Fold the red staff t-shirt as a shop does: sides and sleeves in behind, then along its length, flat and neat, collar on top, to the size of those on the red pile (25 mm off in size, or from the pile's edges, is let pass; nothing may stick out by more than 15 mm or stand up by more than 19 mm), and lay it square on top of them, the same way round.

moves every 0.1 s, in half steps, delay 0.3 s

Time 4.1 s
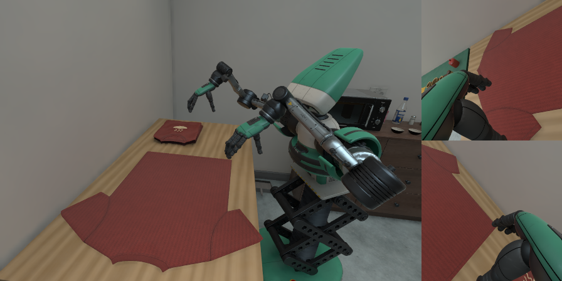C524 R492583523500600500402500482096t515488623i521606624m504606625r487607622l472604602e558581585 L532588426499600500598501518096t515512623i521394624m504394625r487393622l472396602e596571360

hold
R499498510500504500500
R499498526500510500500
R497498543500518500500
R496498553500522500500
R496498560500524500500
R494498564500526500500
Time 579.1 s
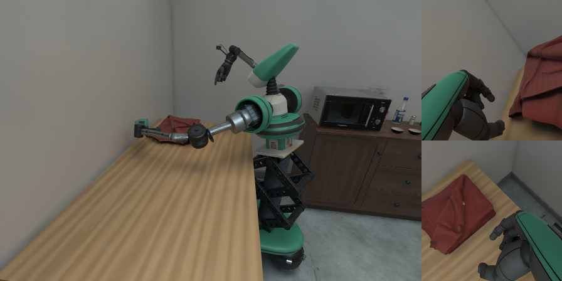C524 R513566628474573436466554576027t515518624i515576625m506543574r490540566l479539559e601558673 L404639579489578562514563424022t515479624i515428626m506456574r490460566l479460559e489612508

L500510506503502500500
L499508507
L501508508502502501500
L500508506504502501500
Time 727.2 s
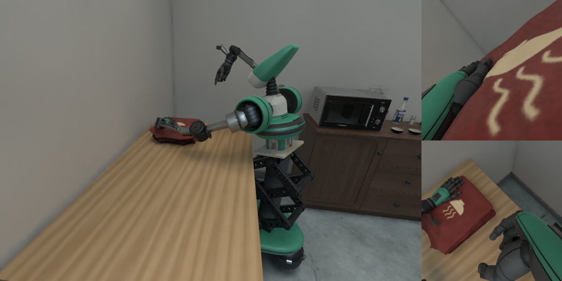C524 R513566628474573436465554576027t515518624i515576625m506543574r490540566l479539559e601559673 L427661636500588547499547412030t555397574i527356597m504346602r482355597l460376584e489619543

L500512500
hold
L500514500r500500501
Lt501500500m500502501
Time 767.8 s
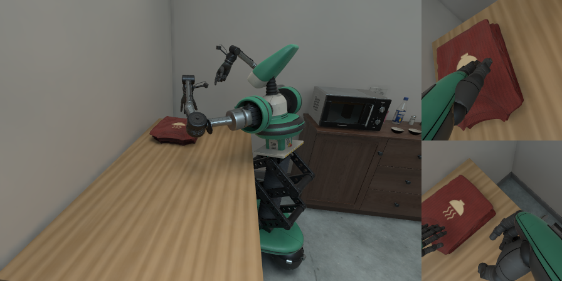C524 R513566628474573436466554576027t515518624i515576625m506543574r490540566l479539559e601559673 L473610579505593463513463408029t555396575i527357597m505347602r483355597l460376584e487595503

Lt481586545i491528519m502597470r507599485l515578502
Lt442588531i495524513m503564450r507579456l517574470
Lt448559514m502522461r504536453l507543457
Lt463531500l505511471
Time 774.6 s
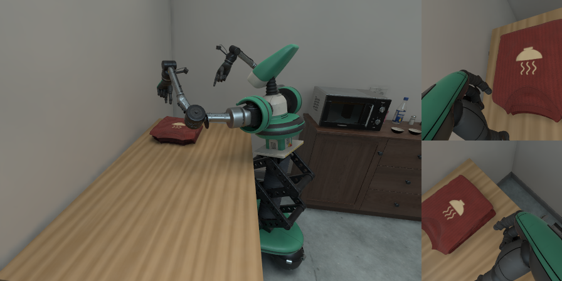C524 R513566628474573436466555576065t515492624i515601625m506543574r490540566l479539559e601559673 L440588576504598482545482413048t515496624i515410625m506457574r490460566l478461560e485588509

L538466469505524515500t500504500i500496500
L536468468507524514500t500504500i500496500
L535466469507524514500t500504500i500496500
L535468469504522514500
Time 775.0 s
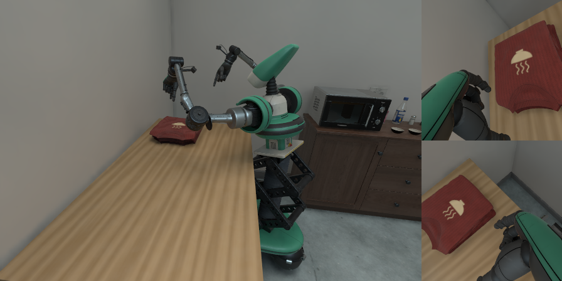C524 R513566628474573436465554576071t515488623i515605624m506543574r490540566l479539559e601559673 L448581570488598485531489405056t515501624i515405625m506457574r490460566l478461560e488586500

L535468469504522514500t500503500i500497500
L533468471505520512500t500502500
L531470471506520511500t500503499i500498499
L529472473505518512500
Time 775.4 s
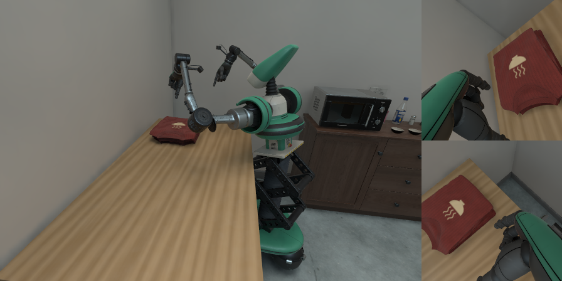C524 R513566628474573436466554576071t515488623i515605624m506543574r490540566l479539559e601559673 L454574564476597491515495401064t515507624i515399625m506457574r490460566l478461560e492585493

L528476474504518511500t500503499i500496499
L527476476505516510500
L524478479503514508500i500494498
L520480480503512508500t500501500
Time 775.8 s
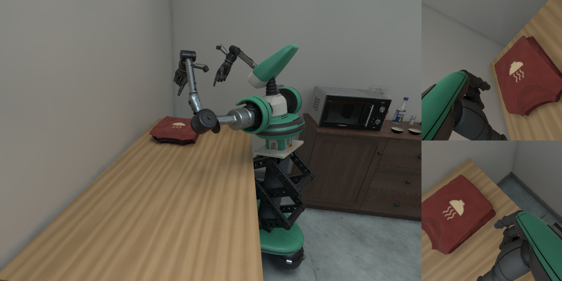C524 R513566628474573436466555576071t515488623i515605624m506543574r490540566l479539559e601559673 L460568559466594499501499400066t515509624i515400626m506457574r490460566l478461560e496585486

L516484485502510507500
hold
L504498498500502500500
hold
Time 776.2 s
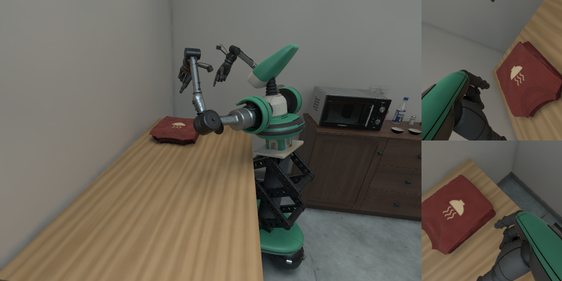C524 R513566628474573436466554576071t515488623i515605624m506543574r490540566l479539559e601559673 L465563554459591505491501400070t515512623i515397624m506457574r490460566l478461560e500584482

L500500500
hold
hold
Lt514491503i501494498m500500505r500500501
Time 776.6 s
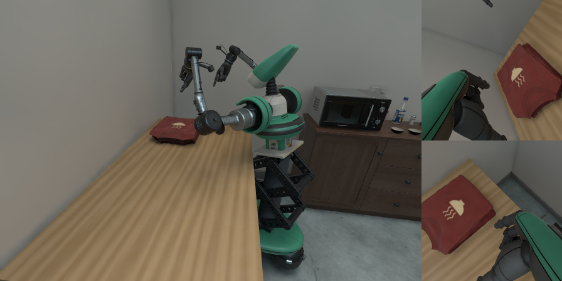C524 R513566628474573436466554576071t515488623i515605624m506543574r490540566l479539559e601559673 L466562553458591507488502401071t515512623i515397624m506457574r490460566l478461560e501584481

Lt546464498i504482492m499492528r500501513l501501503
Lt560433481i508468481m497452551r497477546l497494527
Lt543412461i509468478m498407535r493427549l489462544
Lt502416454i508475478m499403504r492396517l477428529
Lm500437481r495415487l482424500
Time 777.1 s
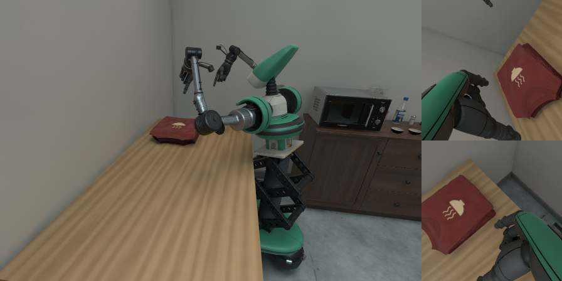C524 R513566628474573436466554576071t515488623i515605624m506543574r490540566l479539559e601559673 L466562553458591507488502401059t544495625i517386620m505455591r490461573l479461562e500584481

Li503495494l495449482
Lt489491496m500490491l500484489
L499500502t493496499i500500499m500493493r500497497l501495495
L492506512501500498500i500500499l501497498
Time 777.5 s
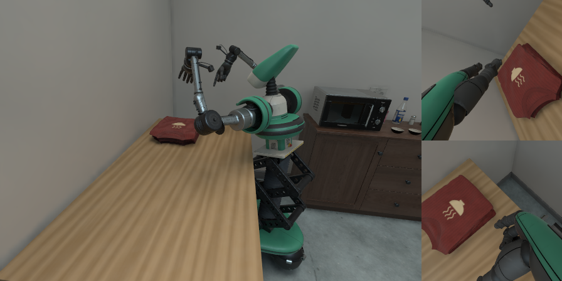C524 R513566628474573436466554576071t515488623i515605624m506543574r490540566l479539559e601559673 L466562553458591507488502401031t564402578i526358600m504354610r482360603l459388595e500584481

L486512525504500495500t498498499i500500499l501497497
L480518535505500494500i501496495m500501500r500500499
L477520541505498494500t501500499m500501500r500499499
L475522544505498494500t500500499m500501500r500500499
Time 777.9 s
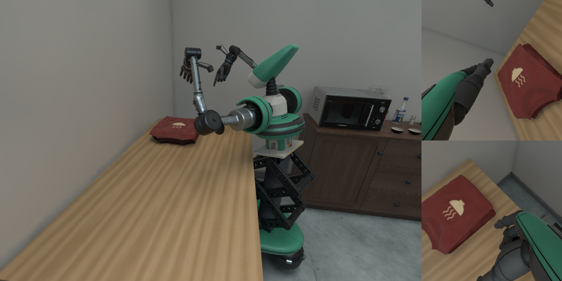C524 R513566628474573436466554576071t515488623i515605624m506543574r490540566l479539559e601559673 L465563555459591507488503401027t556397576i526361602m504349605r482355598l460378586e500584481

L475524547507498492500m500495494
L472528550508498491500i500497496m500494493r500501501
L471532552509498492500
L470534553509498492500
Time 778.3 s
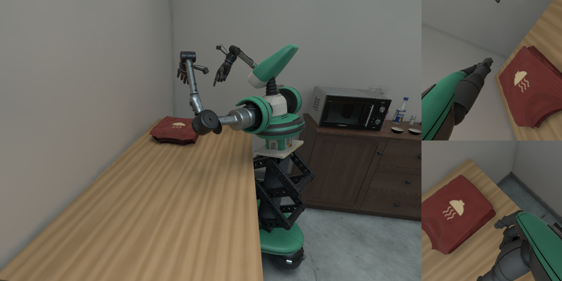C524 R513566628474573436466554576071t515488623i515605624m506543574r490540566l479539559e601559673 L461567564463592510490507401025t556396575i527360601m504353609r482355597l460378585e497585485

L468536555508498491500m500501500e488508516
L468538557509498489500e486508522
L468540557509498489500m500497496
L468546557511498491500
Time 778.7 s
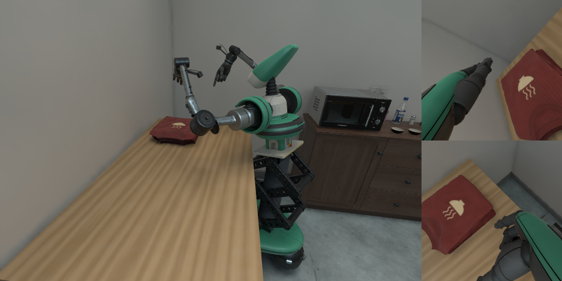C524 R513566628474573436466554576071t515488623i515605624m506543574r490540566l479539559e601559673 L454574574469594515492513401027t556397574i526360601m504349606r482355597l460377585e494587489

L467546559511498491500
L468548557511498491500
L470550559509498489500
L468550557511498491500
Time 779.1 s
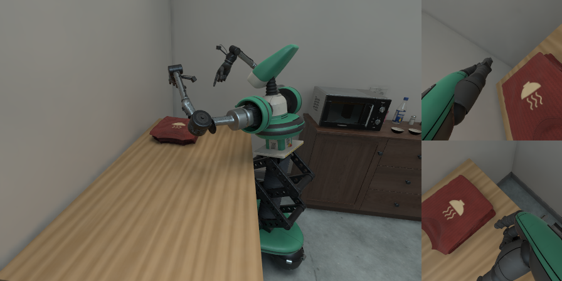C524 R513566628474573436466554576071t515488623i515605624m506543574r490540566l479539559e601559673 L448583586476595521494520402027t556397574i526360601m504351607r482355598l460377585e491589494

L470552556511498491500
L471556554509498492500
L472556553509500492500
L474556551509500492500
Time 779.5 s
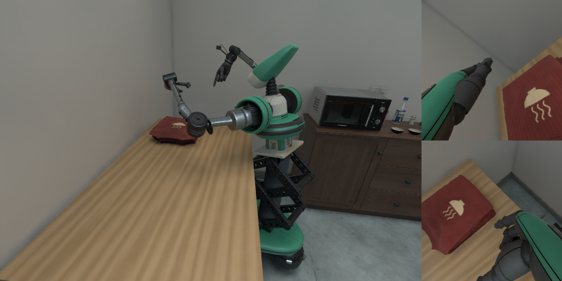C524 R513566628474573436466554577071t515488623i515605624m506543574r490540566l479539559e601559673 L442594599483595527497527404027t556397574i526360601m504350606r482355598l460377585e487594501

L474556551508500494500
L475560550507502495500
L476562548507502495500
L477562544507502495500
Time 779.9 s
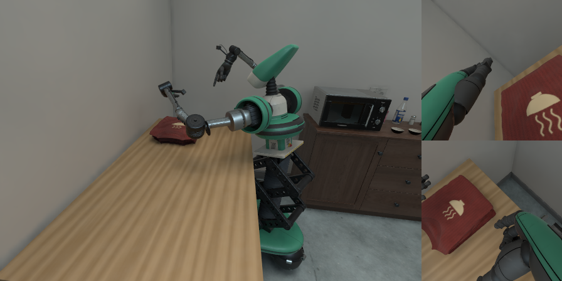C524 R513566628474573436466554577071t515488623i515605624m506543574r490540566l479539559e601559673 L436606609489594533499533406027t556397574i526359601m504350606r482355598l460377585e485599509

L479560543507502495500
L480560541507502495500
L481560540507502498500e501518541
L483560538507502498500
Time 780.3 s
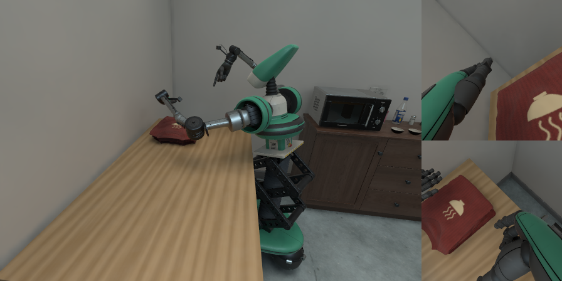C524 R513566628474573436466554577071t515488623i515605624m506543574r490540566l479539559e601559673 L431619619493593537499537407027t556397574i526359601m504350606r482355598l460377585e484605518

L484558534505502497500
L485556532505500497500
L485552529505500497500
L488548526504502498500
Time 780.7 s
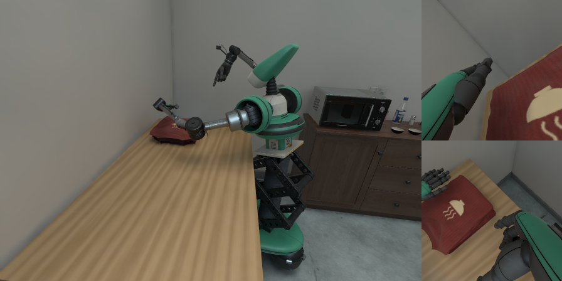C524 R513566628474573436466554576071t515488623i515605624m506543574r490540566l479539559e601559673 L428631627496591541498541409027t556397574i526359601m504350606r482355598l460377585e485609527

L489544525504502498500
L492540522504500498500
L491536519504500498500
L494524510
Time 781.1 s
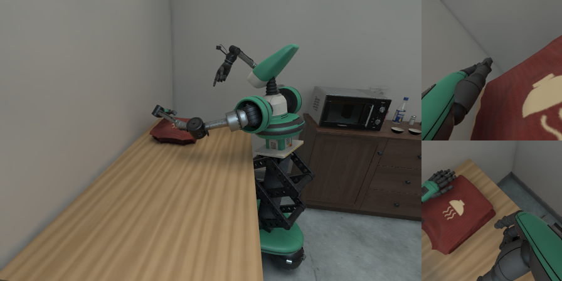C524 R513566628474573436466554576071t515488623i515605624m506543574r490540566l479539559e601559673 L425642633499590544498544410027t556397574i526359601m504350606r482355598l460377585e486613537

hold
hold
hold
hold
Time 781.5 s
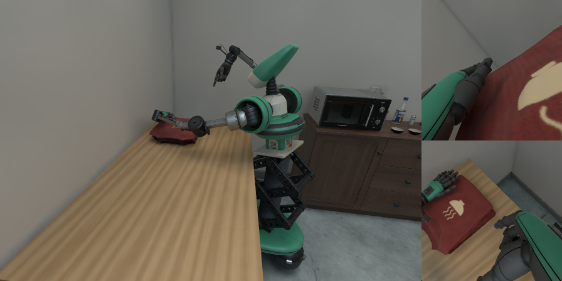C524 R513566628474573436466554576071t515488623i515605624m506543574r490540566l479539559e601559673 L424649636500589545499545411027t556397574i526359601m504350606r482355598l460377585e487613545

L502504501
L502508501
L503510500
L501510498
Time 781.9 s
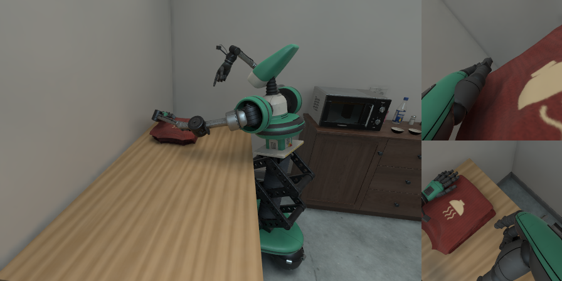C524 R513566628474573436466554576071t515488623i515605624m506543574r490540566l479539559e601559673 L424649636500589545499545411027t556397574i526359601m504350606r482355598l460377585e487613545

L501512498
L500512500
L500512500
L500510500
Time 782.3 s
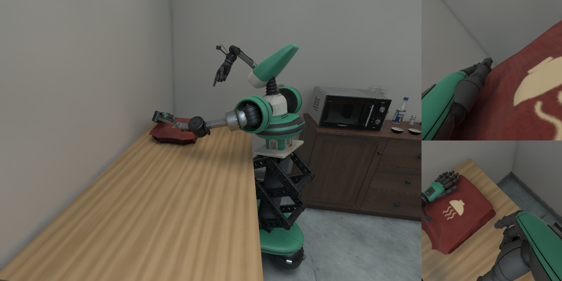C524 R513566628474573436466554576071t515488623i515605624m506543574r490540566l479539559e601559673 L424651636500589545499545411027t556397574i526359600m504350606r482355598l460377585e488614545

L500510500
L500510500
L500512500
L500512500
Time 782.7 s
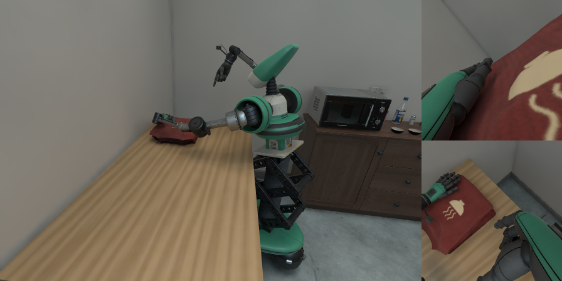C524 R513566628474573436466554576071t515488623i515605624m506543574r490540566l479539559e601559673 L424654636500589545499545411027t556397574i526359600m504350606r482355598l460377585e488615546

L500512500
L500510500
L501510498m500501500
L501508498m500497496
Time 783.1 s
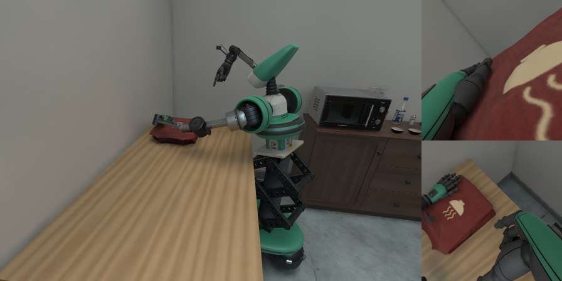C524 R513566628474573436466554576071t515488623i515605624m506543574r490540566l479539559e601559673 L424656636500589545499545411027t556397574i526359600m504350606r482355598l460377585e489615547

L500508500m500496495
L500506500m500494493
L500506500m500495493
L500506500m500499497
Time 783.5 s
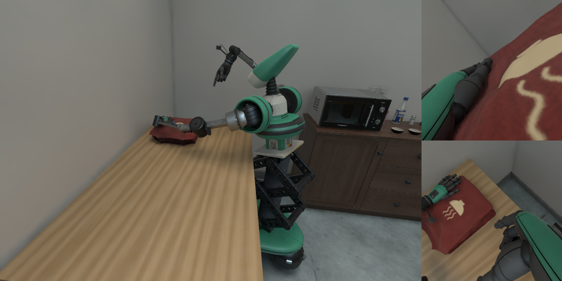C524 R513566628474573436466554576071t515488623i515605624m506543574r490540566l479539559e601559673 L424658636500589545499545411027t556397574i526359600m504351607r482355598l460377585e489615548

L500506500t499499500m500498496
L500506500i500497496m500499496
L500506500i500499498
L500506500i500499497m500497493
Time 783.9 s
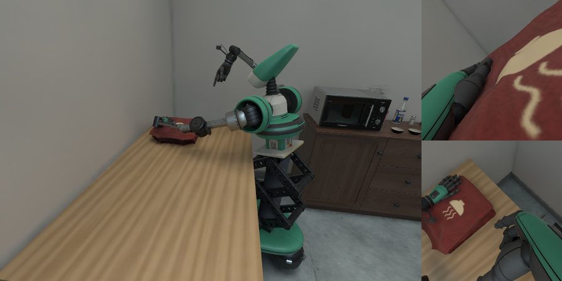C524 R513566628474573436466554576071t515488623i515605624m506543574r490540566l479539559e601559673 L424660636500589545499545411028t556397574i527359600m504348604r482355598l460377585e489615549

L500504500t501500500i500499497m500497494
Li500498496m500499500
Li500498495m500499501
Lt498500501i500498494
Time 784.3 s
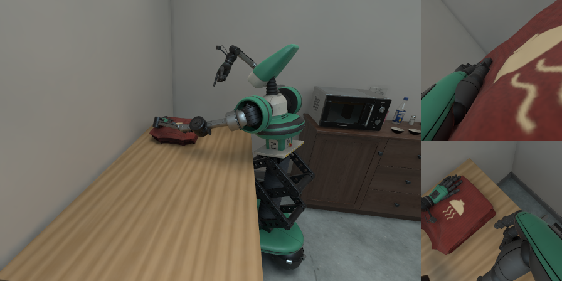C524 R513566628474573436466554576071t515488623i515605624m506543574r490540566l479539559e601559673 L424660636500589545498545411029t556396574i527359600m504345598r482355598l460377585e489615550

Lt500500501i501496491m500503504
L500504500t499500501i501496494m500503504
L500506500i500499501
L500508500t500500499i500502505m500501502
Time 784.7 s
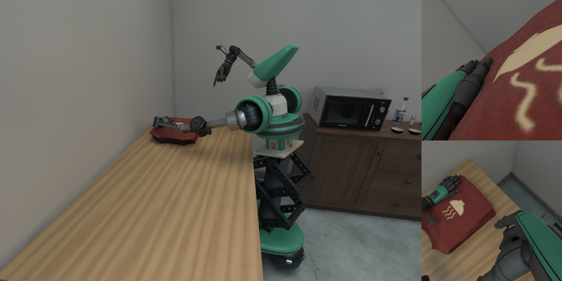C524 R513566628474573436466554576071t515488623i515605624m506543574r490540566l479539559e601559673 L424660636500589545499545411031t556396574i527357595m504344598r482355598l460377585e489615550

L500510500t500500499i500502504m500501502
L500510500i500502503m500502502
L501510498t500500501
L501512498m500502502
